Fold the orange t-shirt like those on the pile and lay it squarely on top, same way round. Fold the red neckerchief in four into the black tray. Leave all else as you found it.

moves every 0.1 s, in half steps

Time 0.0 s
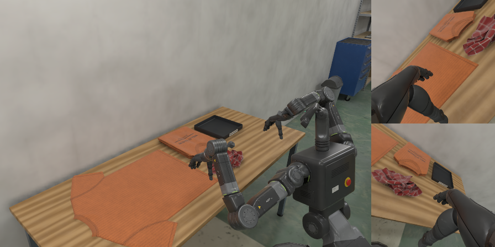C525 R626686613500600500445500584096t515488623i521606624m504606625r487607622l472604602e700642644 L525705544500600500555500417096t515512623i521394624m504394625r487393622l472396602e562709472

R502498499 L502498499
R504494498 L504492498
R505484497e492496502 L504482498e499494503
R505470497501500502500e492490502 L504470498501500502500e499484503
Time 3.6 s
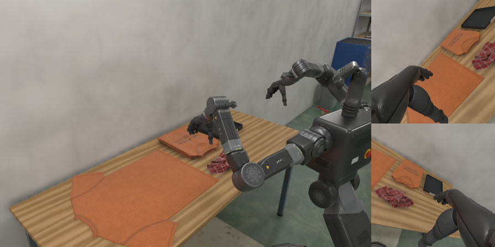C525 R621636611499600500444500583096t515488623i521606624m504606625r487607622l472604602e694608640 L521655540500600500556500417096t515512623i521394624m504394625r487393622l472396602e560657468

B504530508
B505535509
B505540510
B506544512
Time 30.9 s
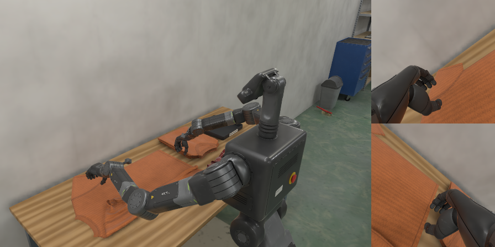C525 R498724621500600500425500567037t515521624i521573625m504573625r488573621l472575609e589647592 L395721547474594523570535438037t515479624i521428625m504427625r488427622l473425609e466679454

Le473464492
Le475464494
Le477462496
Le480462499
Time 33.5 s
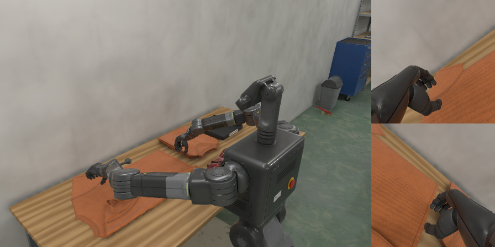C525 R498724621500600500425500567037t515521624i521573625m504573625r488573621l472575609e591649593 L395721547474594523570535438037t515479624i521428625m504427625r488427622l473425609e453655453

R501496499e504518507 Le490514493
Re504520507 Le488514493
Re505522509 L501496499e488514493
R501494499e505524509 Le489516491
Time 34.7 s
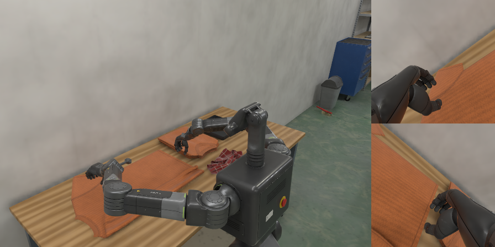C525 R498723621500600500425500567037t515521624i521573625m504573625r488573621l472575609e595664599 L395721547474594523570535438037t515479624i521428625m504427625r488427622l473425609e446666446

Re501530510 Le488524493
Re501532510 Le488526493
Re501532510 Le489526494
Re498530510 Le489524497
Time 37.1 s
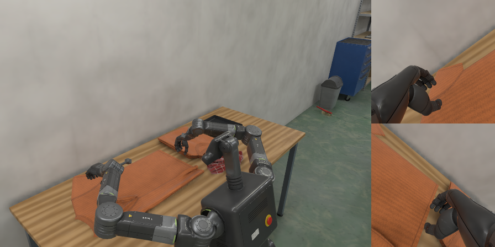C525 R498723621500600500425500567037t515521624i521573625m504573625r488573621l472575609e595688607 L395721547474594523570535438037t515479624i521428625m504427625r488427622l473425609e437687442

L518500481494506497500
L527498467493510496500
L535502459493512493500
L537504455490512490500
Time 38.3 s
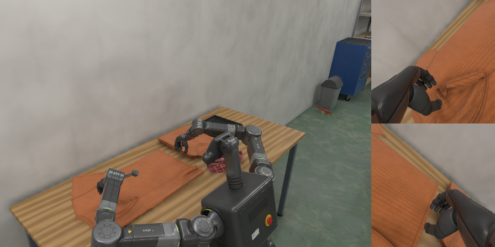C525 R498724621500600500425500567037t515521624i521573625m504573625r488573621l472575609e595687606 L417728523495600507553509416037t515479624i521428625m504427625r488427622l473425609e440688421

L537536460488518493500
L525544471489516494500
L516548482490514493500
L506546495e499506501
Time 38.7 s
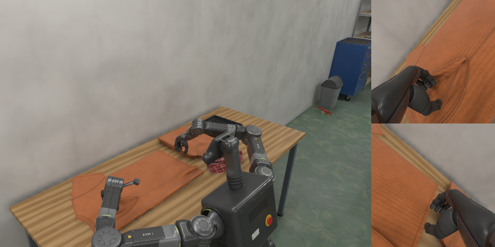C525 R498724621500600500425500567037t515521624i521573625m504573625r488573621l472575609e595687606 L421737517500600500544500410037t515479624i521428625m504427625r488427622l473425609e441691417

L500540506
L488522528
L477510546
L470500558
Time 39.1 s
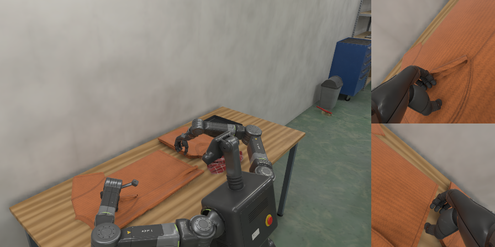C525 R498724621500600500425500567037t515521624i521573625m504573625r488573621l472575609e595687606 L418742524500600500544500410037t515479624i521428625m504427625r488427622l473425609e439691422

L468500560
L470496561
L473498559
L473496559e495494565
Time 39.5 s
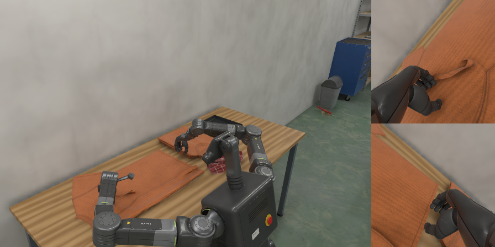C525 R498724621500600500425500567037t515521624i521573625m504573625r488573621l472575609e595687606 L412742536501600500544500410036t515479624i521428625m504427625r488427622l473425609e437691435

L473498556
L470498550
L470498544
L469492537500494503500
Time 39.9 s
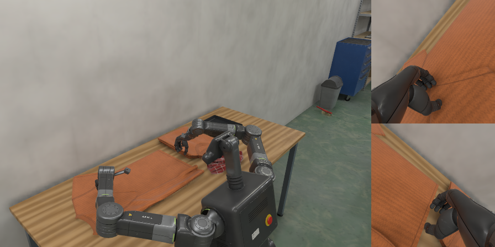C525 R498724621500600500425500567037t515521624i521573625m504573625r488573621l472575609e595687606 L405742546500600500544500410036t515479624i521428625m504427625r488427622l473425609e436691447

L469484532501486501500
L468470524500480500500
L468456522500478500500
L468444519501480501500
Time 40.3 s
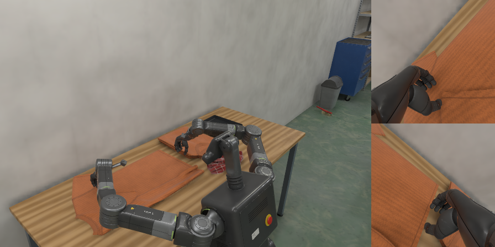C525 R498724621500600500425500567037t515521624i521573625m504573625r488573621l472575609e595687606 L399736551501600500556499417036t515479624i521428625m504427625r488427622l473425609e437689456

L470444515501480501500e511472539
L477450508500484503500
L484462504499488501500
L492478500500494500500
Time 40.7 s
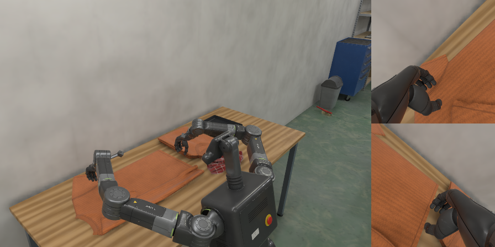C525 R498724621500600500425500567037t515521624i521573625m504573625r488573621l472575609e595687607 L394727553500600499564499423036t515479624i521428625m504427625r488427622l473425609e439684461

hold
hold
hold
B503500500
B513500500
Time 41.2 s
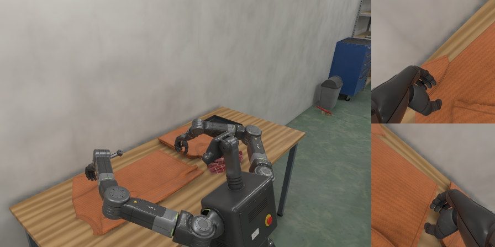C525 R498724621500600500425500567037t515521624i521573625m504573625r488573621l472575609e595687607 L394726553500600500564500423036t515479624i521428625m504427625r488427622l473425609e439684462

B526500500
B538501500
B545501500
L497498500 B547501500
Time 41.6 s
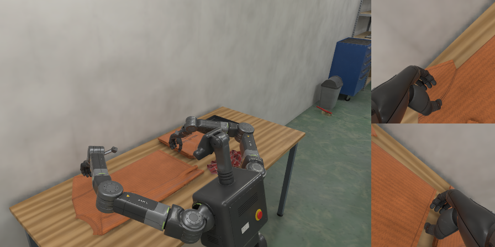C525 R487724631500600500425500567037t515521624i521573625m504573625r488573621l472575609e584688616 L383727563500600500564499423036t515479624i521428625m504427625r488427622l473425609e429685472

B543500500
B533500500
B520500500
hold
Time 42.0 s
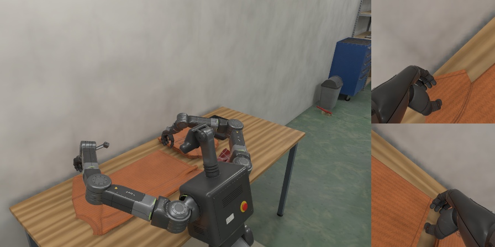C525 R476724641500600500425500567037t515521624i521573625m504573625r488573621l472575609e574687626 L372727573500600500564500423036t515479624i521428625m504427625r488427622l473425609e418684480

hold
hold
hold
hold
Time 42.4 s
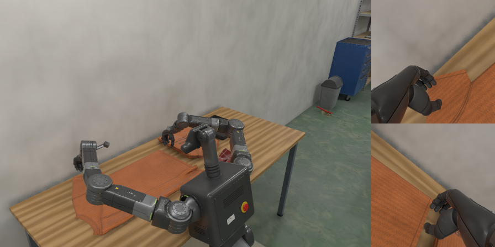C525 R477723640500600500425500567037t515521624i521573625m504573625r488573621l472575609e574687626 L373726572500600500564500423036t515479624i521428625m504427625r488427622l473425609e418684481

hold
hold
hold
hold
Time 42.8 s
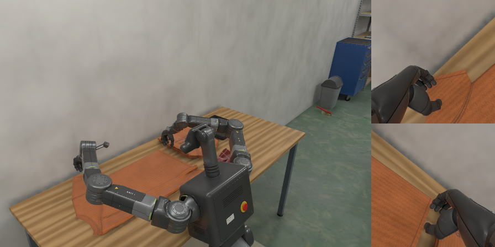C525 R476724640500600500425500567037t515521624i521573625m504573625r488573621l472575609e574687626 L372726573500600500564500423036t515479624i521428625m504427625r488427622l473425609e418684481

hold
R494502505 L491502503500498500500
R485508511 L483504505500496500500
R475516520 L471510510500492500500
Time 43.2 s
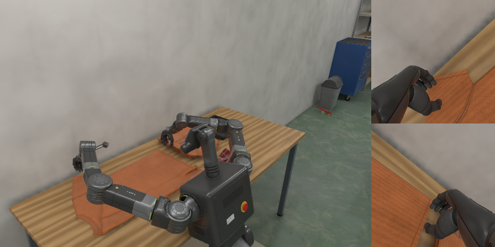C525 R475724642500600500425500567037t515521624i521573625m504573625r488573621l472575609e572688626 L371727573500600500565500424036t515479624i521428625m504427625r488427622l473425609e418685483

R469520526 L463514513500490500500
R467526529 L461520517501490501500
R467530529 L463522516501490501500
R468532527 L463526516501490501500
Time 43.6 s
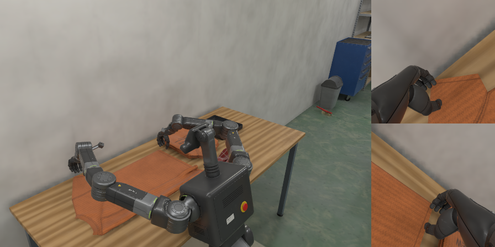C525 R468730647500600500425500567037t515521624i521573625m504573625r488573621l472575609e566690626 L363731577500600500570500429036t515479624i521428625m504427625r488427622l473425609e420688491

R468534524 L466528516500490500500
R472538520 L474534513499492501500
R480538513e472516499 L483532511500494503500
R490534507e483512499 L490530504
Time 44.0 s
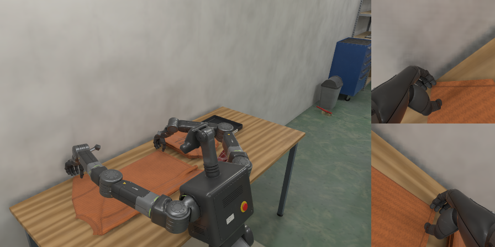C525 R463738652500600500425500567037t515521624i521573625m504573625r488573621l472575609e560694626 L356738580500600500574499433036t515479624i521428625m504427625r488427622l473425609e425693503

R496526501e492508500 L499522499
R501512499 L503512494
L503504494
hold
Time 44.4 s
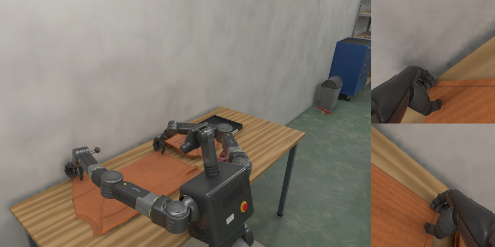C525 R462742652500600500425500567037t515521624i521573625m504573625r488573621l472575609e560694626 L356741580500600500574500433036t515479624i521428625m504427625r488427622l473425609e425695503

R501498499
hold
hold
hold
R501496499 L506496495
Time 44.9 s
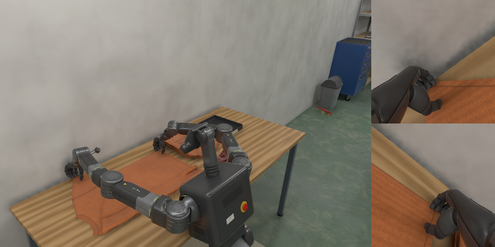C525 R462742652500600500425500567037t515521624i521573625m504573625r488573621l472575609e560694626 L356742580500600500574500433036t515479624i521428625m504427625r488427622l473425609e425696503

hold
L506496495
R500496497
hold
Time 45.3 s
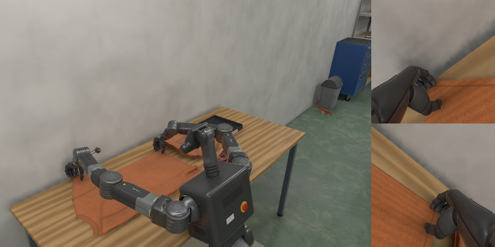C525 R462742652500600500425500567037t515521624i521573625m504573625r488573621l472575609e560694626 L356742580500600500574500433036t515479624i521428625m504427625r488427622l473425609e424695502

hold
R501498499 L503498497
R501502499 L503502497
R501504499 L504504496
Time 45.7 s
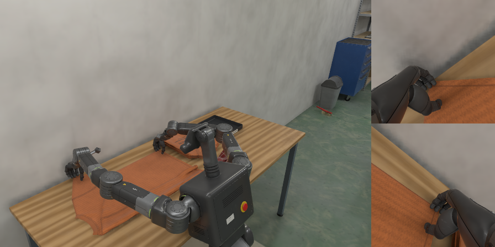C525 R462742652500600500425500567037t515521624i521573625m504573625r488573621l472575609e560694626 L356742580500600500574500433036t515479624i521428625m504427625r488427622l473425609e424695502

R501506499 L504506496
R501504499 L502504496
R502504496 L503506497
R502504496 L504506496
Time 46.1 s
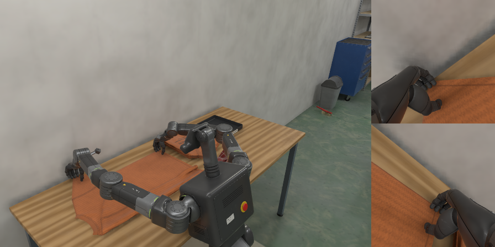C525 R462743652500600500425500567036t515521624i521573625m504573625r488573621l472575609e560695626 L356743580499600500574500433036t515479624i521428625m504427625r488427622l473425609e424696502

R501506499
R501508499 L502506496
Rt500500501 Li500500501
Ri500499500 L503508497m500501501
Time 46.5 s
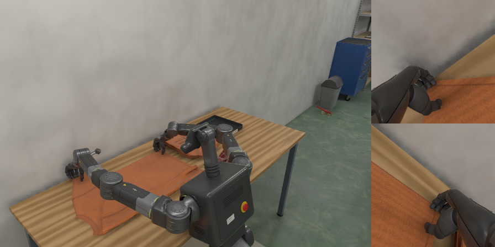C525 R462743652499600500425500567036t515522624i521573625m504572625r488573621l472575609e560695626 L356743580499600500574501433036t515478624i521428625m504427625r488427622l473425609e424696502

Lt500501501
hold
Rt500499500
Lm500499500
hold
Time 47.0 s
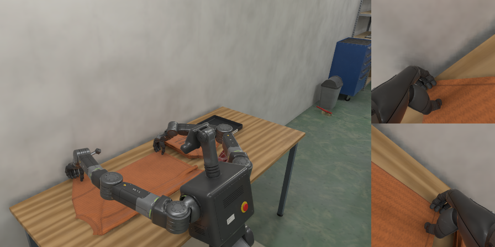C525 R462743652500600500425500567035t515522624i521572625m504572625r488573621l472575609e559695626 L356743580499600500574501433035t515478625i521428626m504429626r488427622l473425609e424696502

Rt500502500i500498500m500498500r500498500l500498500 L503508497499500499500t500497500i500504500m500504500r500503500l500503500
R503508497t500505500i500495500m500495500r500496500l500496500 L504508496t500494500i500506500m500505500r500505500l500505500
R504506496r500496500l500496500 L506508495i500507500m500505500r500505500l500505500
R506506495i500495500m500496500r500496500l501495500 L506506492t500494500i500507500m500506500r500505500l500505500
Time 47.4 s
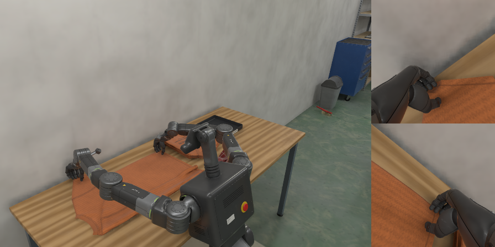C525 R463743652500600500425500567029t515524624i521568625m504568625r488569621l472571609e560695626 L357743580500600500574501433026t515474625i521433626m504433626r488432622l473430609e424696501

Rt500505500i500495500m500496500r500496500l501495500 Lt500494500i500507500m500505500r500505500l500505500
R506506495t500505500i500495500m500496500r500496500l500495500 L506506492t500494500i500507500m500506500r500505500l500505500
R506506495i500495500m500496500r500496500l500495500 L506506492t500494499i500507499m500506499r500505500l500505500
R506506495t500505500i500495500m500496500r500496500l500495500 L506506492t500494499i500508499m500506499r500505500l500505500
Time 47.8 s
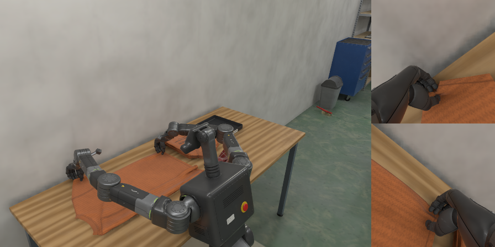C525 R463743651500600500425500567019t515528625i521562625m504563625r488564621l472565610e561695626 L358743579499600500574501433012t515468625i521441626m504440625r488438622l472436609e422695499

R506506495t500505500i500495500m500496500r500496500l500494500 L507506493t500494500i500507500m500505500r500505500l500505500
R506506495t500505500i500495500m500496500r500496500l500494500 L507506493t500496500i500505500m500504500r500505500l500505500
R506506495t500505500i500494500m500496500r500496500l500494500 L506506492t500496500i500506500m500504500r500505500l500505500
R506506495t500506500i500494500m500496500r500496500l500494500 L506506492t500494500i500507499m500505500r500505500l500505500
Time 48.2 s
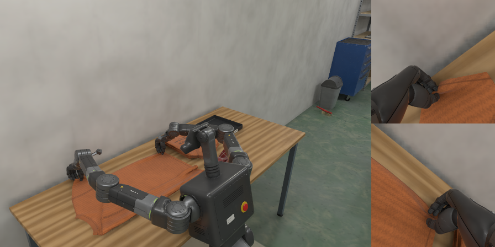C525 R464743650500600500425500567010t514533625i521556626m504559625r488559621l472558610e562695626 L358743578500600501574501433002t515463625i521447626m504446625r488444622l472443609e421695497

R507506496t501506500i500494500m500496500r500496500l500494500 L506506492i500507498m500505500r500506500l500505500
R507506496t501506499i500493499m500495500r500496500l500494500 L506506492t500494500m500505500r500506500l500505500
R507506496t501507499i500493498m500495500r500496500l500494500 Lt500496499i500503499m500506499r500506500l500505500
R504506496t500507499i500493498m500495500r500496500 L506508495t501490497i499506498m500503499l500505500
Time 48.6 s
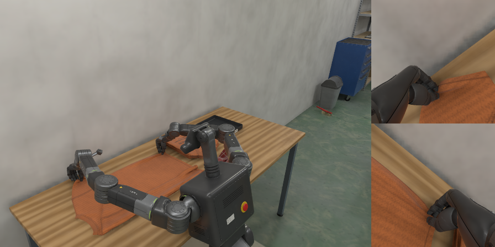C525 R465743650499600500425500567001t515537625i521552626m504553625r488554621l472550610e563695626 L359743577500600500574501433000t515462626i522448626m504449626r487451622l472449609e420695495

Rt500501500i500497499m500495500r500495500 L504508496t503475489i498515494m501506496
Rm500495500r500495500 Lt505462480i497522490m501510494
Rt500503499i499496499r500495500 Lt506458476i497524488m501511493
Rt502519494i499490497m500497498r500496500 Lt506459477
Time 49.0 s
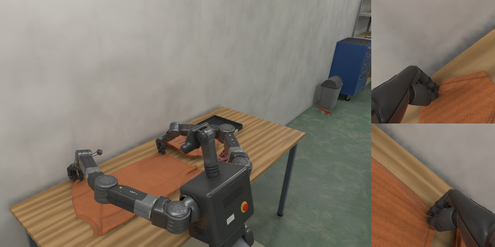C525 R465743650499600500425499567000t515536625i521551626m504550626r488549622l472549610e563695626 L359743577500600500574501433000t515460625i522449626m504449625r488452622l472451609e420695494

Rt504533485i498483492m500494495 Lm501511494
Rt506542477i497476488m501491493
Rm501490494
Ri497476488
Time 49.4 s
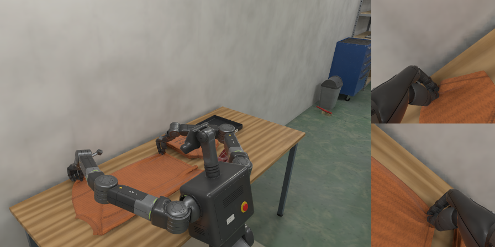C525 R465743650500600500425500567000t515539624i522551626m504550625r488547622l472549610e563695626 L359743577500600500574501433000t515460625i522448626m506449626r488452622l472451609e420695494

hold
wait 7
L503504497
R503502497 L507494493
R504496496 L513482488
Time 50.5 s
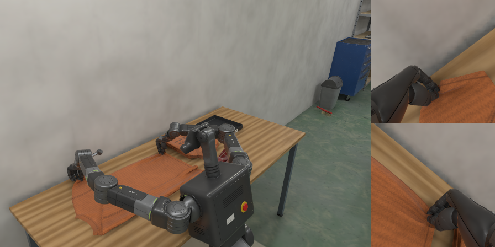C525 R465743650500600500425500567000t515539624i522551626m504550625r488547622l472549610e563695626 L360743577500600500574500433000t515460625i522448626m506448626r488452622l472451609e420694494

R507490493 L520462481
R510482490 L526444475
R512478489 L532436470
R512478489504500502500 L535436467
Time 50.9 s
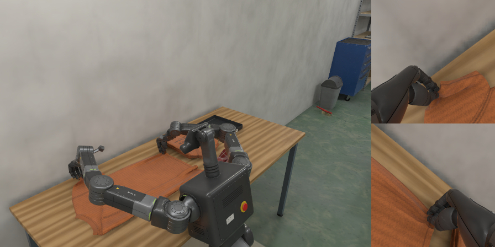C525 R467741648500600500425500567000t515540624i522551626m504550625r488547622l472549610e565694627 L364733573499600500574500433000t515460625i522448626m506448626r488452622l472451609e418689485

R512482489505502506500 L536440466501500501500e496464452
R512484489507500507500 L536442466503500503500
R513486488507500507500 L539442463504500504500
R513484488507500507500 L542444463504500504500
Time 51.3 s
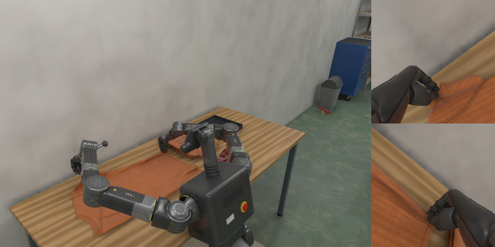C525 R469738647496600504426494567000t515540624i522551626m504550625r488547622l472549610e569694627 L371722566497600502574504433000t515460625i522448626m506448626r488452622l472451609e417682474

R513484488508500509500 L544450462504500504500
R516486488510500510500 L544456459506500503500
R517488486510500510500 L547460456506500503500
R518488484511500512500 L548462455504500504500e506484445
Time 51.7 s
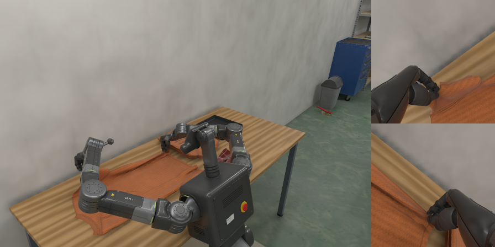C525 R471735644489599511427485566000t515540624i522551626m504550625r488547622l472549610e574694627 L380712558494600506574509434000t515460625i522448626m506448626r488452622l472451609e417679462

R518488484511500512500 L551466455504500504500
R519490482508500512500 L550470456504500504500
R516494485505500509500 L539480463
R510494490505500506500 L529486473501500501500
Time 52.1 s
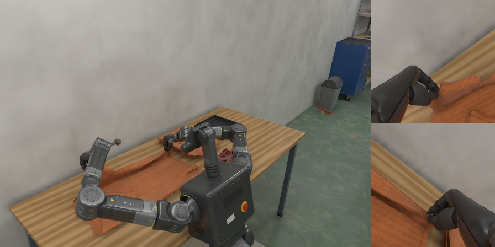C525 R474733641481597517428475565000t515540624i522551626m504550625r488547622l472549610e580695626 L389707550490599509574513434000t515460625i522448626m506448626r488452622l472451609e419677452

R506496495 L516492485
R503498497501500501500
hold
hold
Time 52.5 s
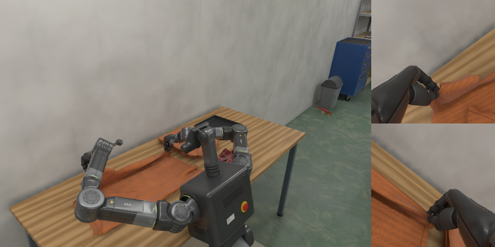C525 R475733641480596518428473564000t515540624i522551626m504550625r488547622l472549610e581696626 L391706548490599509574513434000t515460625i522448626m506448626r488452622l472451609e419677450

hold
hold
hold
L500498500
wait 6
